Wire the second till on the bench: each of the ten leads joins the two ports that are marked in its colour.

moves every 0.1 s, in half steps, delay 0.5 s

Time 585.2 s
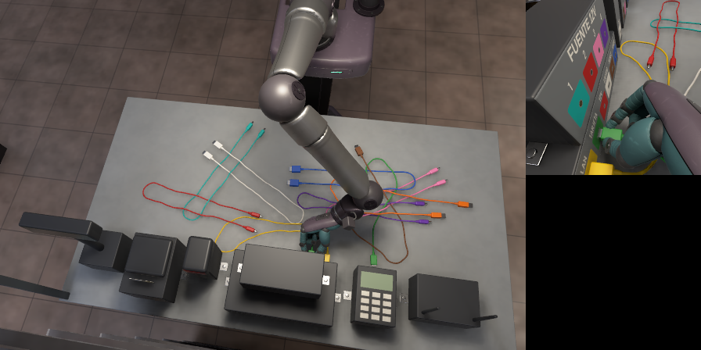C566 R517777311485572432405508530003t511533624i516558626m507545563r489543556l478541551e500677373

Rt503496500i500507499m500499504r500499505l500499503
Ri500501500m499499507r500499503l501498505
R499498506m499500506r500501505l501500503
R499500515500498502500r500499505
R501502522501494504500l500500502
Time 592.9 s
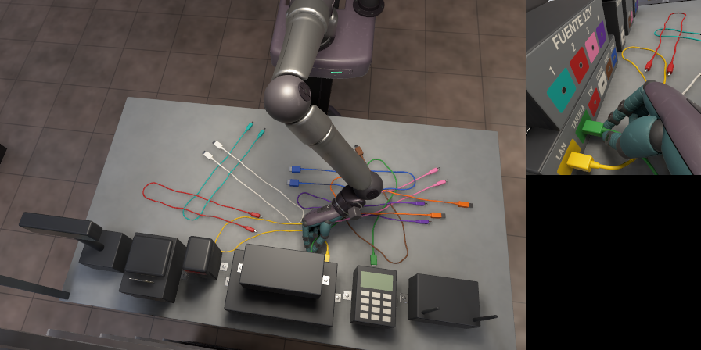C566 R518779316485571431402500521000t515541624i519556627m506546563r490543556l478541551e503677372

Rt501503498i499492496m500499505r500499502l500499501
Rt500489500i497506499m500498508r500498507l501498505
Rt500485500i497513499m500500506r500498505l501498508
Rt499484500i497515500m500500506
Rt500492500i498509500m500500502r500500502
Rm500500502
Ri499499500m500500502r500500502
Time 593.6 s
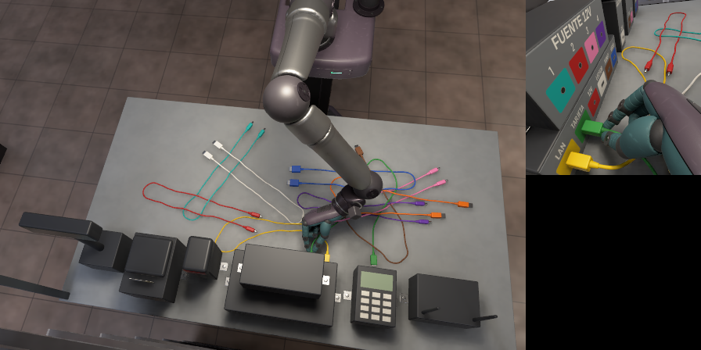C566 R518779316485571431402500521000t516538624i518556626m506544567r490541559l478540553e503677372

R500490510r500500502
R501472524r500500502
R519456539r500500502
R545448546500496502500
R577454536500492502500
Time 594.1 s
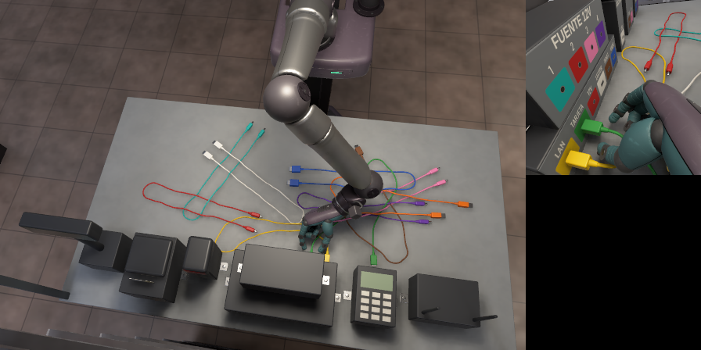C566 R519779316485571431402500520017t515524624i515570626m506544573r490541563l479539559e503677372

R606470518501490504500
R623488502501488504500
R631500492501488506500e588536481
R627508489501488504500e591542484
R614514490501488504500e588542489
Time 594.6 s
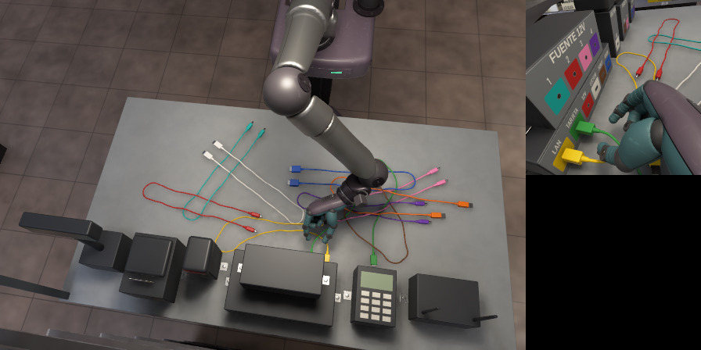C566 R525771323486571431402499518017t515524624i515569626m506544574r490540566l479539559e505671373

R596518491499490504500e574538494
R574518494498492502500
R550514495498494500500
R526506498500496500500
hold
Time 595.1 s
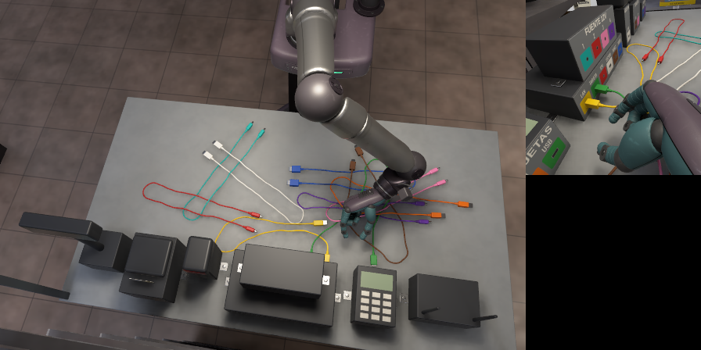C566 R552770322490571430401496510017t515524624i515569626m506544574r490540566l479539559e523677370

hold
hold
R496506489
R494514475
R492526461500502500500
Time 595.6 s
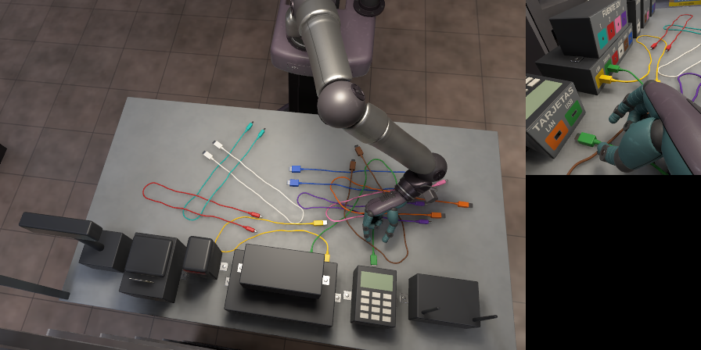C566 R563773321492571430400494506017t515524624i515569626m506544574r490540566l479539559e532681370

R491530457
R492534463498502498500
R494536475
R497532486
R499526494500500500500
hold
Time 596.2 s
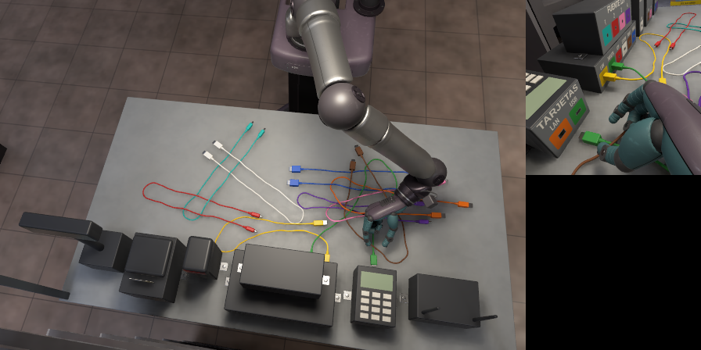C566 R562776316491571430400494506017t515524624i515569626m506544574r490540566l479539559e532685370

R498508502
Rt498500500
hold
hold
Rt497504500i500494500
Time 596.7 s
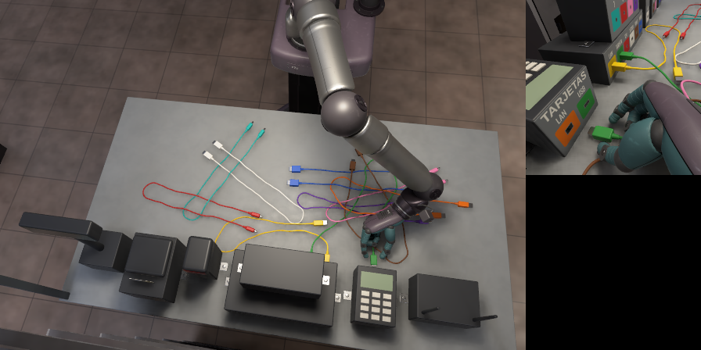C566 R561783311491570430400495507016t516525624i515569626m506544574r490540566l479539559e534691370

hold
Ri500493500
Rt498505500i501493500
Ri501493500
Rt497505500i501493500
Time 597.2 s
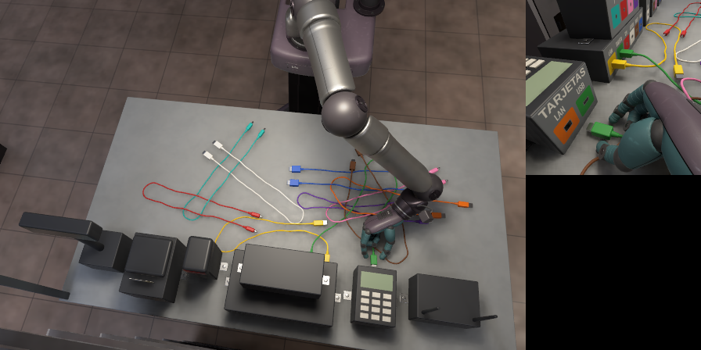C566 R562784311492570429400495507016t517525624i515569626m506544574r490540566l479539559e534691370

Rt497501499i500497499
Rt498511497i502488496m500500499r500500499
Rt499520494i504479492m500500497r500500497l500500497
Rt500526491i505475489l501500497
R496492501m500500497r500500497
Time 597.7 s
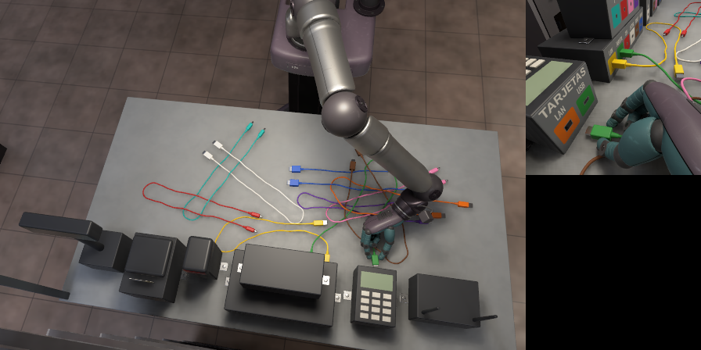C566 R562784311492570429400495507007t518529625i516559626m506544574r490540566l479539559e534691370

R496480501i501476489m500500497r500500497l501501498
R498464500m500500497l500500498
R498448502t499519494i503482493m500500497r500500497l500500498
R499444504t499513497i502488496m500500497l500500498
R498448502m500500497r500501497l500501498
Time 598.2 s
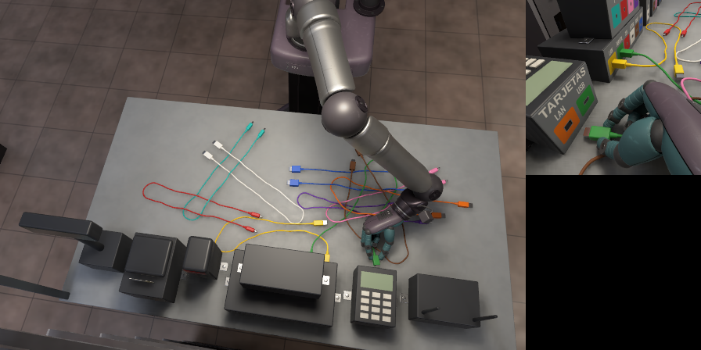C566 R562784311492570430400495507004t518530625i518556626m506544571r490540563l479539557e534691370

R498462502m500500497l500501498
Rm500500497r500501498l500501498
R498490502
hold
Rm500501499r500501499l500501499
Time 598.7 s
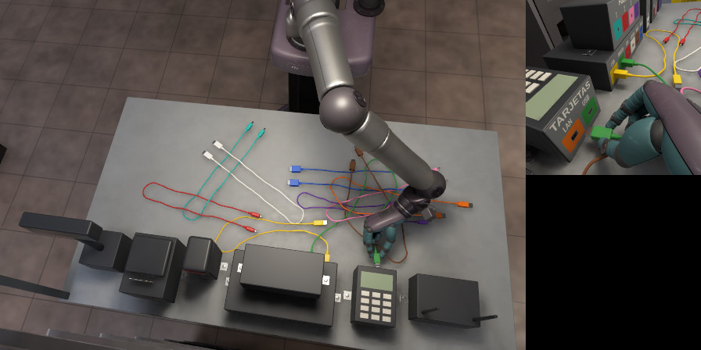C566 R561776311491571430400495507005t516530625i516557626m506544567r490540559l479540554e532684370

hold
R497496505t500515496i503485495r500501499
R493492516504508499500t500518494i503482493r499501499
R486486528505516497500t500519494i503481493
R477492534509526496500t501519494
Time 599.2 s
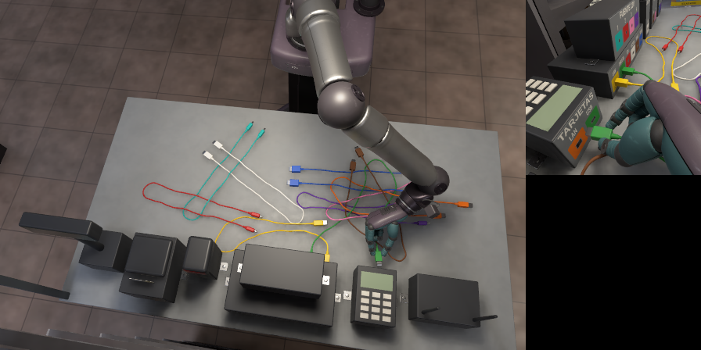C566 R561772311491571430400495507005t516530625i516557626m506544564r490541557l478541551e532682370

R469504527511528496500t501519494
R473520506509524496500
R478530482
R486528472
R490520472
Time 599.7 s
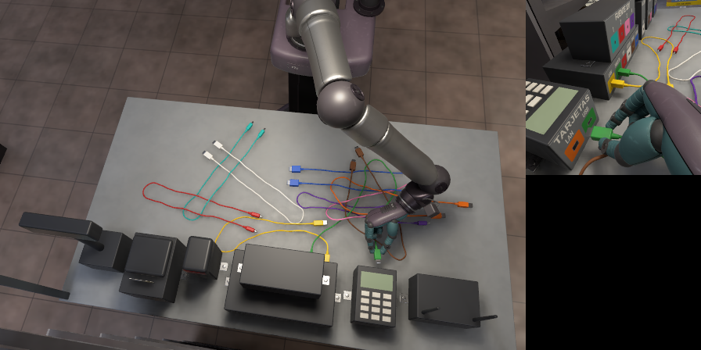C566 R560771314488572432401495513005t516531625i516557626m506545563r490543556l478542551e530681370

R494510483
R496504493500500500500
R498500498
hold
hold
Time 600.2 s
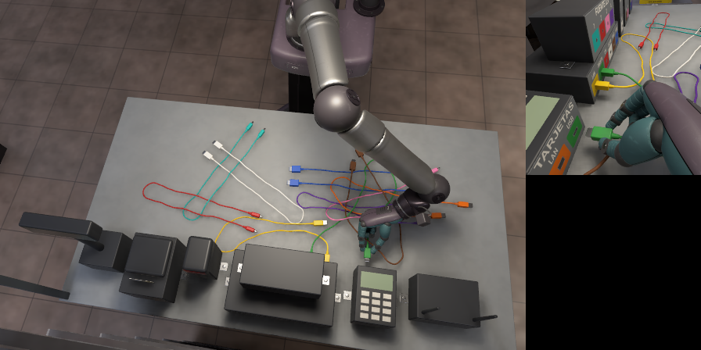C566 R555776313481576437403496525005t516531625i516557626m506545563r489543556l478542551e530686369

R498498500500502498500
R500498498497504497500
R499498496497506497500
R499500494497506497500
R499498494
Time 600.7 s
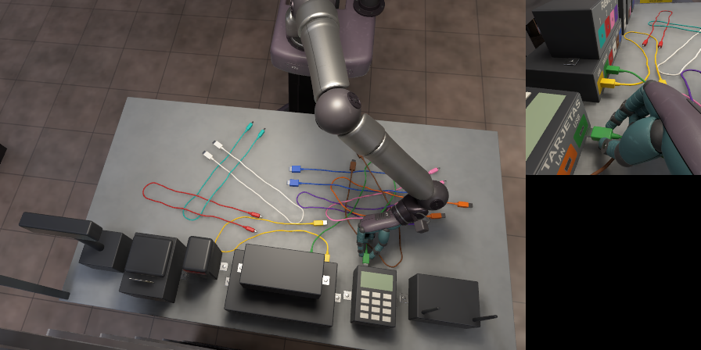C566 R555777311481576438403496525005t516531625i516557626m506545563r489543556l478542551e530687369

R497498495
R497498495
R497498495
R497498495500500498500
R498498492
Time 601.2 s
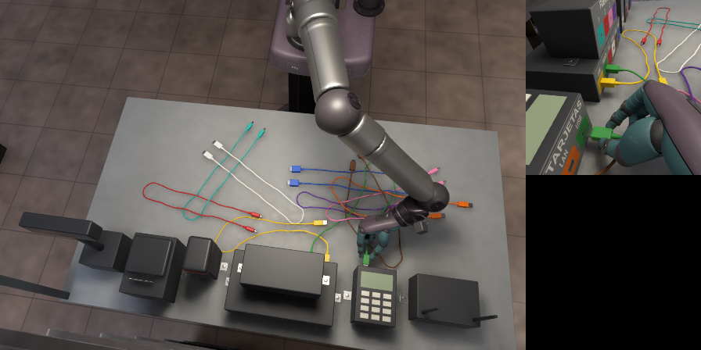C566 R555777310480575437404499528005t516531625i516557626m506545563r489543556l478542551e530688369

R496498491499500496500t502523492i504477490
R496498491499500494500t503526490i505473488
R496498489499500494500t504529489i505470486
R498498490499500494500t506531487i505467483
R497500488499500494500t508534485i507464480
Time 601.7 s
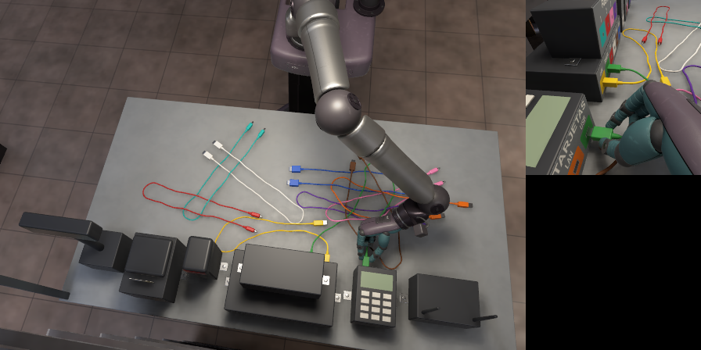C566 R554777309481575437404499528005t515531625i516557626m506545563r489543556l478542551e530688369

R497500486t509535484i507462479
R497500484497500497500t510535484
R496498482i508463479
hold
Rt508535484i508462479
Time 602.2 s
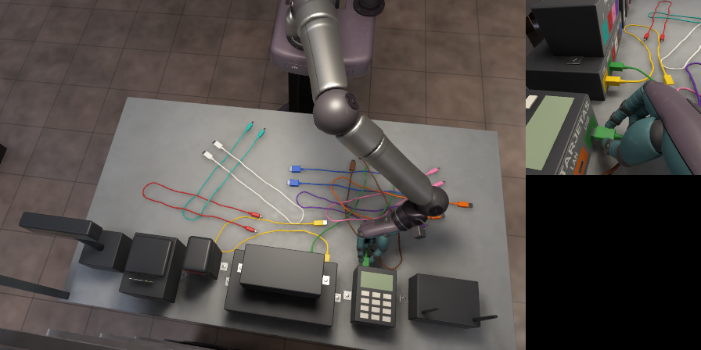C566 R554777307483576437404503529003t512533624i516558627m506545563r489543556l478542551e529688369

hold
hold
hold
hold
R495496487
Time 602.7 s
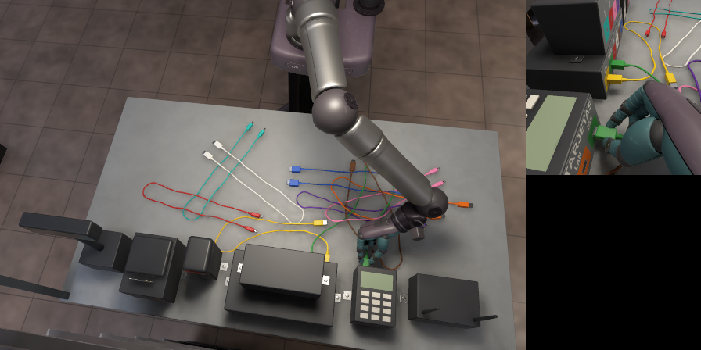C566 R554777306484576437404504529003t511534624i516558627m506545563r489543556l478542551e529688369

hold
R495494487
R495496487
hold
hold
R497498484
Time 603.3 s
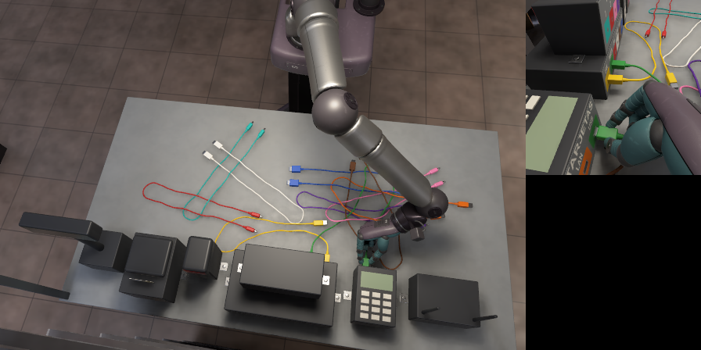C566 R554777306484576437404504529002t509534623i516558627m506545563r489543556l478542551e529688369

R496498480
hold
R496498482
hold
hold
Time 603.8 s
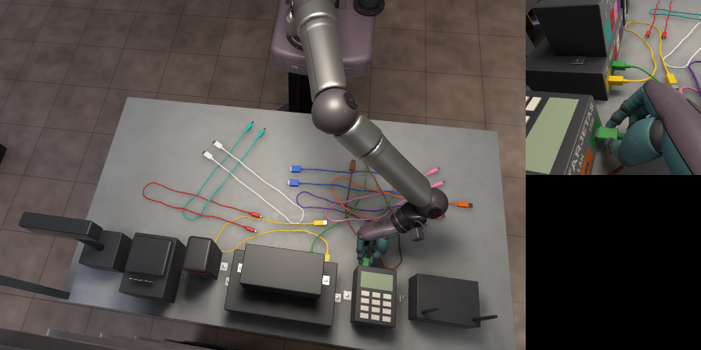C566 R554777306484576437404504529002t508534623i516558627m506545563r489543556l478542551e529688369

R498498482
R498496482
hold
hold
R498496482t512531485
R498496480
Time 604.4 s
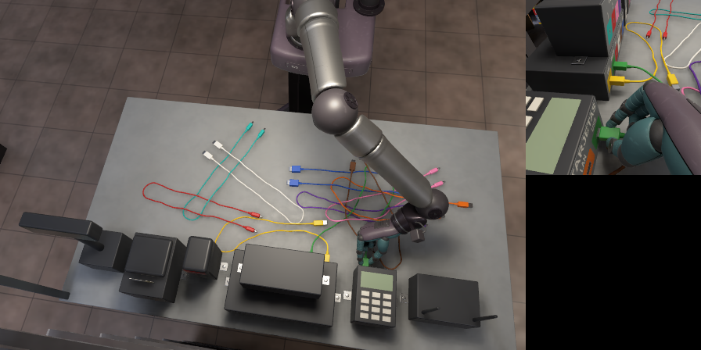C566 R554776305484576437404504529001t507535623i515559627m506545563r489543556l478542551e529688369

hold
hold
hold
hold
R500498490
